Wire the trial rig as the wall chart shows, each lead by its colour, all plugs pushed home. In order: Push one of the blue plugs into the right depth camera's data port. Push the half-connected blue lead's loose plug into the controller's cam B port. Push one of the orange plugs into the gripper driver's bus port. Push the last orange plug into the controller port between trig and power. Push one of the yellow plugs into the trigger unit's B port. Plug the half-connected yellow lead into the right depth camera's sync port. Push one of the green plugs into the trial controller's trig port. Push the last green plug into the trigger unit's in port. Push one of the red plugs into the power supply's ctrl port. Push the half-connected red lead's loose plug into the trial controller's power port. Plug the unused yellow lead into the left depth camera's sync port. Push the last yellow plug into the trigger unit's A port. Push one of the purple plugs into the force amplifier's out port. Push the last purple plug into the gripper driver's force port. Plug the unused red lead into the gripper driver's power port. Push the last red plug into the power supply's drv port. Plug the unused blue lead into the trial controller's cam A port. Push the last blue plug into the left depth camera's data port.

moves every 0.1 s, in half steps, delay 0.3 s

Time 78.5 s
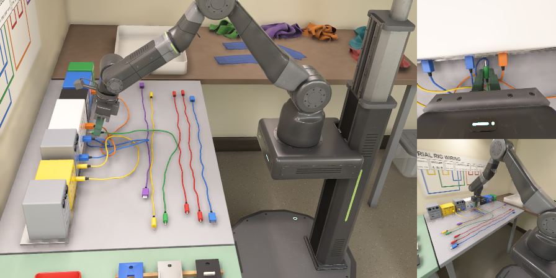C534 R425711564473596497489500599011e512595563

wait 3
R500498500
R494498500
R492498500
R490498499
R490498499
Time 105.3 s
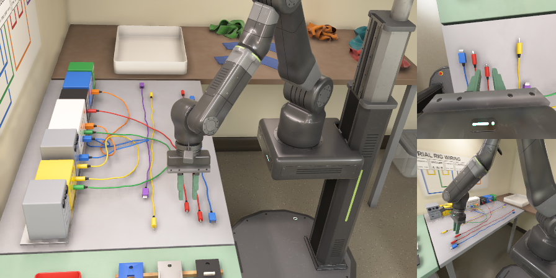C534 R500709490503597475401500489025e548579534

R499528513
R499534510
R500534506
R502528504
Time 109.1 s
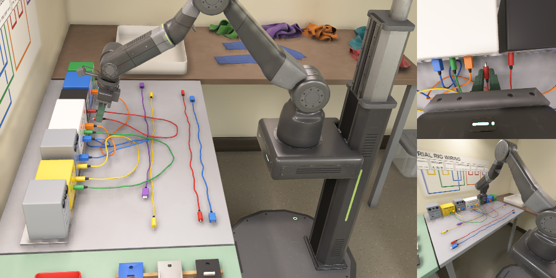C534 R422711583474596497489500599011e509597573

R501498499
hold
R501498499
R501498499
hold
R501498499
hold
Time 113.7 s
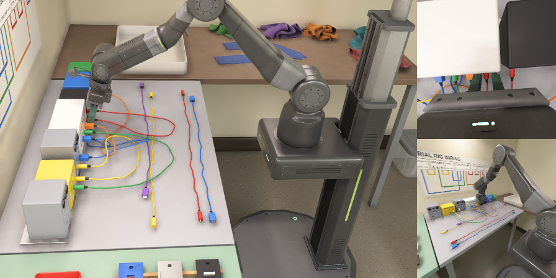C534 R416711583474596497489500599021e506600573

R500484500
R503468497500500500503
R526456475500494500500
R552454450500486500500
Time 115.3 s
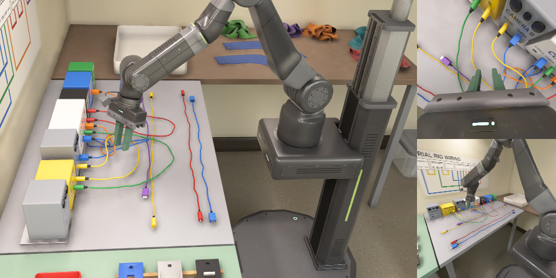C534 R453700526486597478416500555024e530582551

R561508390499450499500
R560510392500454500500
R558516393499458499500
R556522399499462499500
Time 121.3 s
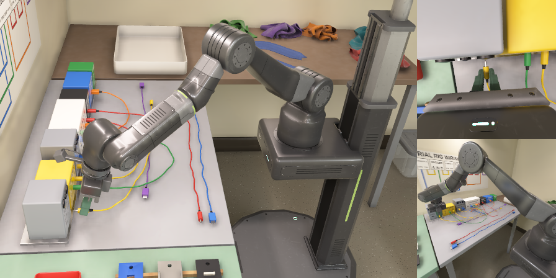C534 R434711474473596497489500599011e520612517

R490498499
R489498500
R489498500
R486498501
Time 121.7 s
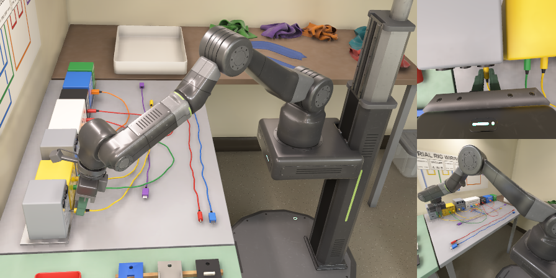C534 R431711474473596497489500599011e519614517

R486498501
R483498501
R482498499500500503500
hold
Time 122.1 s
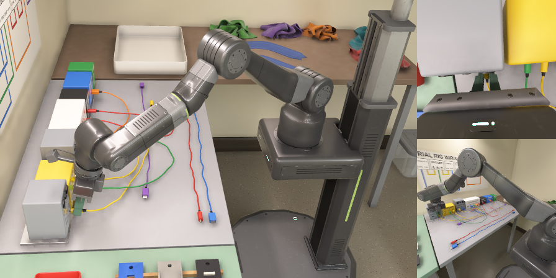C534 R430711474474597497489500599011e518616517

R493498502
R499498501
hold
hold
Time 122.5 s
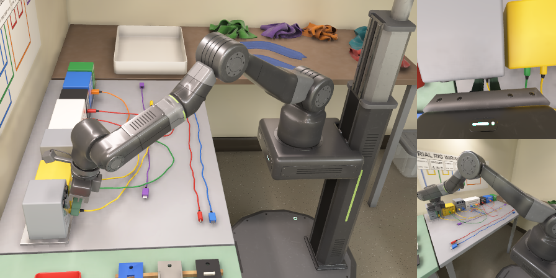C534 R429711474475597498489499599011e517617517

R501498501500500500500
hold
hold
hold
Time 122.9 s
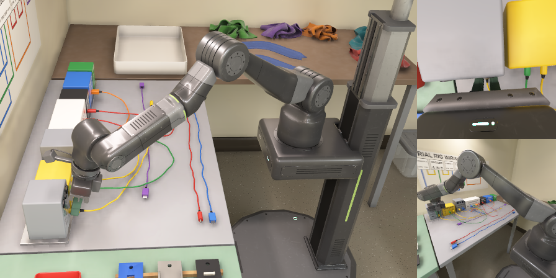C534 R429711474474597497489500599011e517617517

hold
hold
hold
hold
hold
R501498501500500500511
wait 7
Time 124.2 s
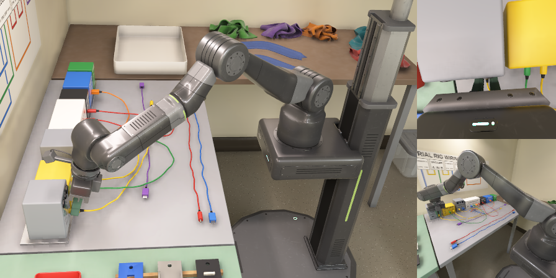C534 R429711474474597498489499599011e518617517

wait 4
R500496503499500501500
hold
hold
hold
R500484503
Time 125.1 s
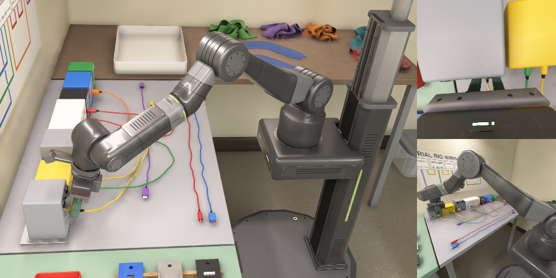C534 R429711474474596497489500599022e518616517

R503468508500500500503
R517456532499504501500
R533456561499510501500
R539464591500518500500
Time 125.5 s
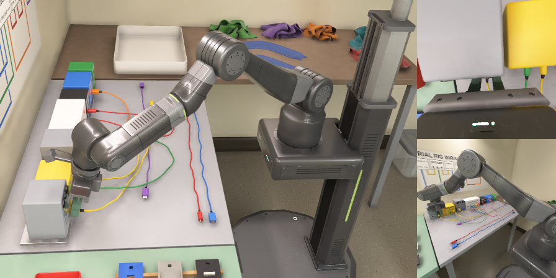C534 R428709474474596497489500599022e518614518

R538480609501526499500
R534490616501530499500
R531492619500534500500
R530494621500536500500
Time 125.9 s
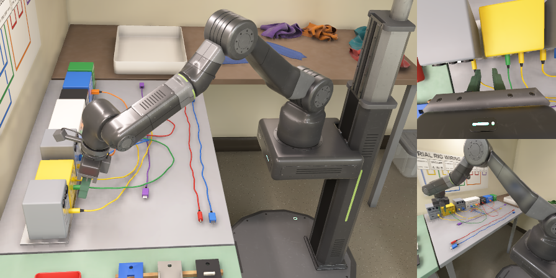C534 R435701489473596499499500600025e524599527

R529496622500538500500
R527496621501540499500
R524496621501542499500
R524498621501542499500
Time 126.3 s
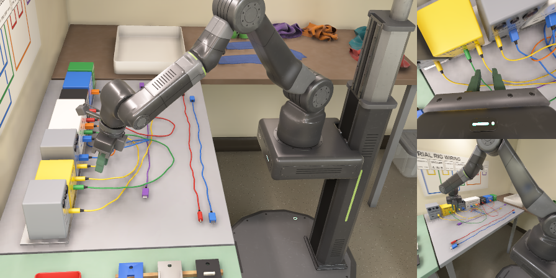C534 R441700514474596506524500597025e527589539

R524498621500542500500
R524500621501542501500
R524500621501544501500
R523500619501544499500
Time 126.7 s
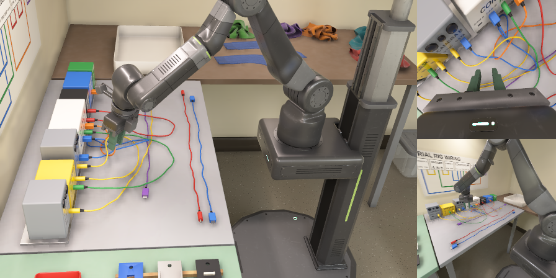C534 R446700540478597514552500585025e528584549

R521500621501542499500
R523504619500542500500
R523504619500540500500
R523504619500538500500
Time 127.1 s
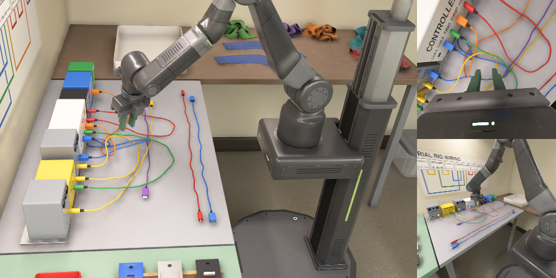C534 R451700565483597520577500564025e528581560

R523506619501538499500
R523508617501536499500
R521512615501532501500
R521516615501528501500
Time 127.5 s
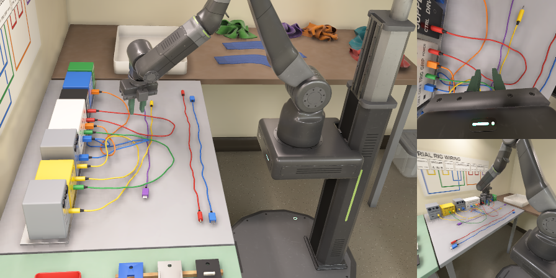C534 R455701591490597523592500539025e526581572

R521520610500524500500
R519524591500516500500
R514526570503508500500
R508518538
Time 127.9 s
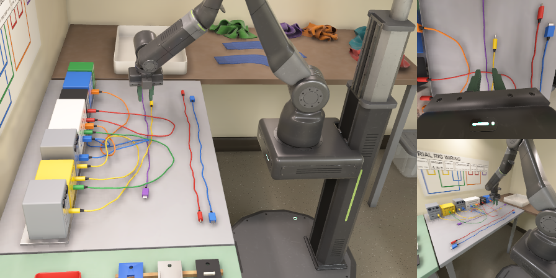C534 R460705616496597525599500517025e523583584

hold
hold
hold
hold
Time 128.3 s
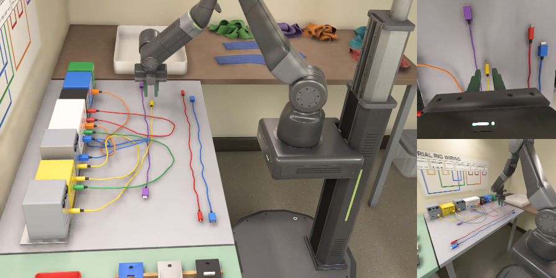C534 R462709629497597526599500511025e521585589

hold
hold
R503500497
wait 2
R501498499
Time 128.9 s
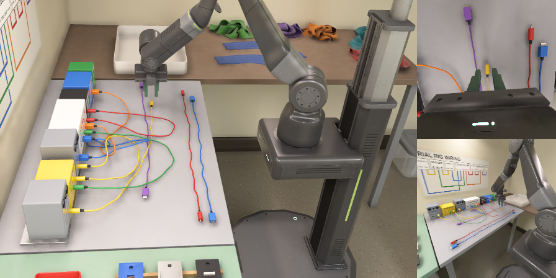C534 R462709628497596526599500511025e521585589

hold
R503506500
R501520501499502501500
R503532503499504501500
R501536501
R503532500
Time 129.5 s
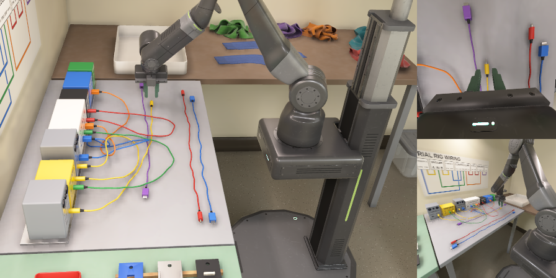C534 R462711628497597526599500511025e520586589

R503524500
R501514499500500500475
hold
hold
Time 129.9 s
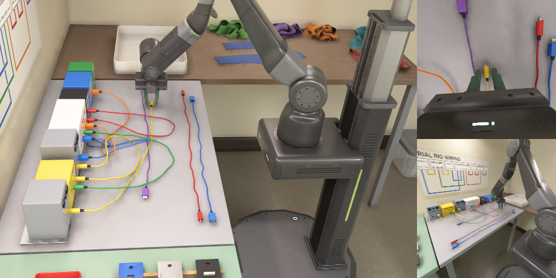C534 R462719629497597526600500510025e516590590

hold
hold
hold
hold
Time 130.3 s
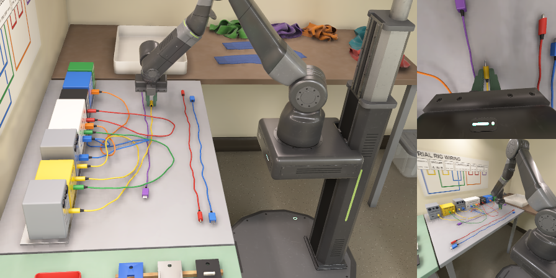C534 R462719629498597526600500510011e515591590

hold
R501468487500496500500
R497440470500492500500
R491430439500484500500
R481440412500474500500
R478452392500468500500
R479464385500464500500
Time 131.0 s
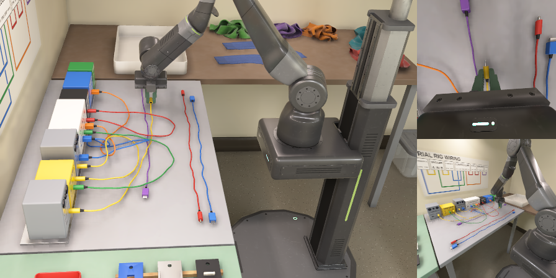C534 R461711624496597525599500514011e521585586

R479474382500462500500
R477480381500460500500
R479484379500458500500
R480488378499456501500
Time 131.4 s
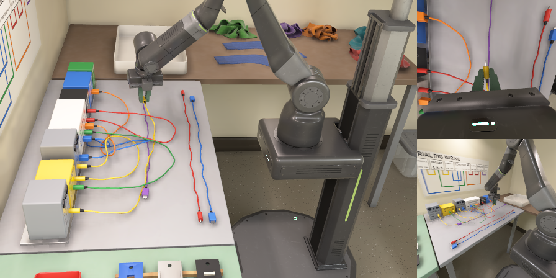C534 R457702601490596525593500538011e527580573

R483492378497454500500
R483492378499454499500
R484494379500454500500
R486496377499452501500
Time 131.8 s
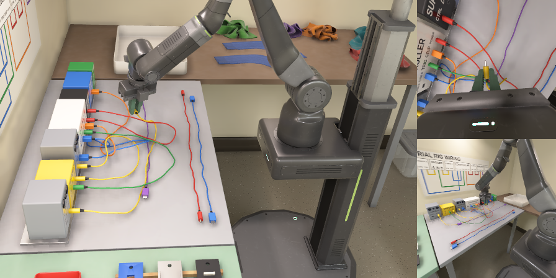C534 R452699575483596521576500565011e529580562

R486496377499452501500
R486496377497454500500
R488498377499456499500
R488500377500458500500
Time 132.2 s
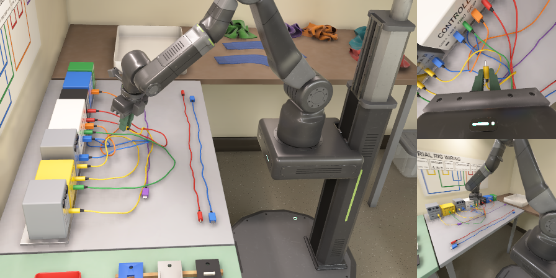C534 R448698549477596514549500587011e530582551

R487500379499460501500
R487500379499462501500
R484504379497464500500
R481512382499468499500
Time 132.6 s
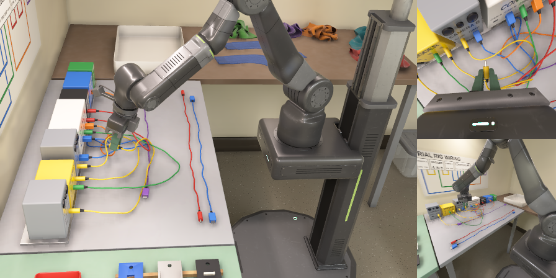C534 R445698522474596506519499598011e530586541

R477532405500476500500
R471550432499484501500
R465552462
R465540484
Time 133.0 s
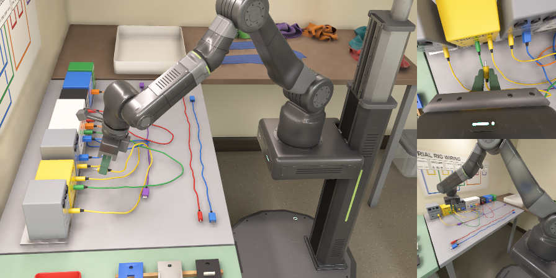C534 R441701496474597499494499600011e526596529

R479522499
hold
hold
hold
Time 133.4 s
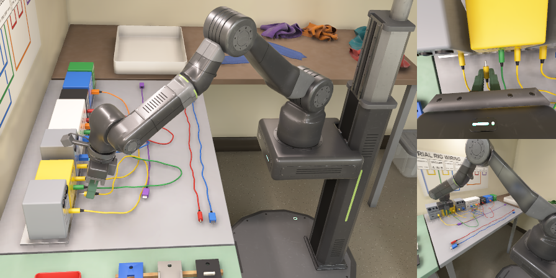C534 R434711488474596497489500599011e520606524

R501498501
hold
hold
R502496504
hold
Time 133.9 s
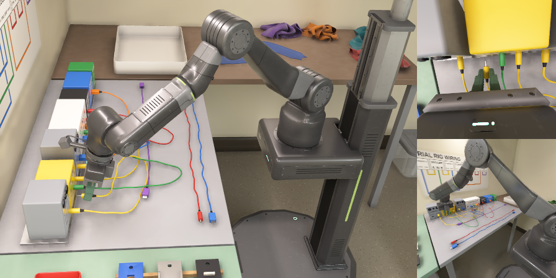C534 R434711488474596497489500599011e520606524

R500498503
hold
hold
hold
R499498501
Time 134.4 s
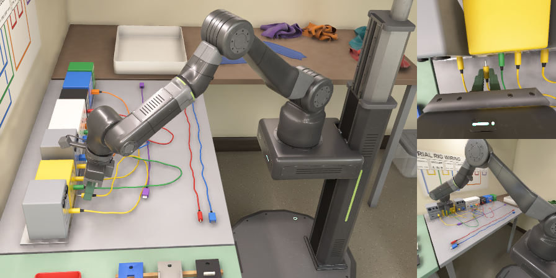C534 R433711489474596497489500599011e520606524

R494498500
R492498500
R490498502
R490498502
R490498502
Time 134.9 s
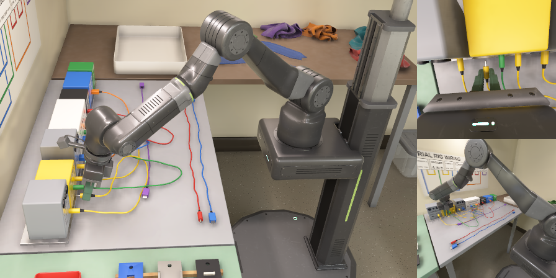C534 R432711489474596497489500599011e519606524

R492496500
R489496500
R487496502
R486496501
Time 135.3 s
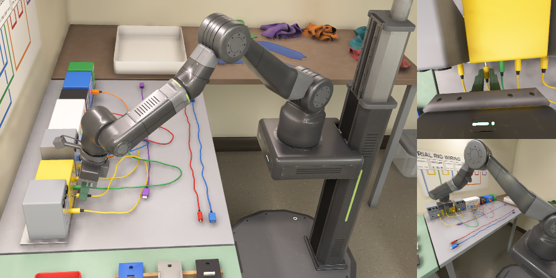C534 R430711488474596497489500599011e518608524

R486496501
R484496499
R482498499
R480498501
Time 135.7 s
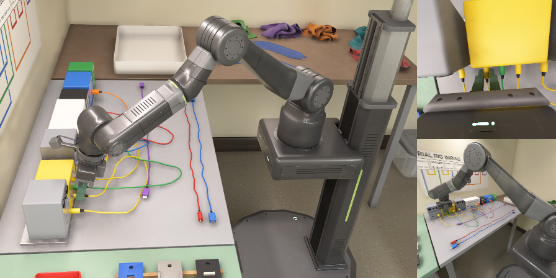C534 R428711488475597497489500599011e517610524

R493498502
R496498502
R499498501
hold
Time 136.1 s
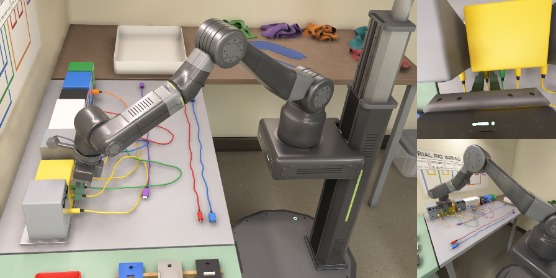C534 R427711488475597497489500599011e516611524

hold
R501498501500500500500
hold
hold
hold
